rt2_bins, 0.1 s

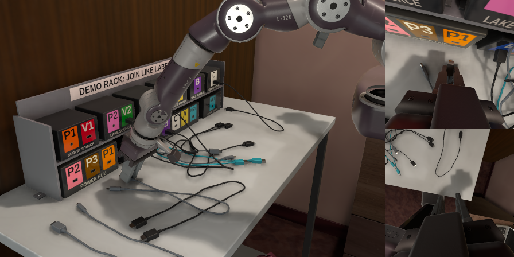R 333 -299 293, 27 11 -96, 35 -94 -1, 29. L 619 340 17, 43 -1 -90, -1 -100 0, 16. Base. Camera 38 977 490, 48 -79 -38, -85 -52 1

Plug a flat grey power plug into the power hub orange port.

0 128 128 128 128 128 128 176 129 128 133 128 128 128 254 128 128 128
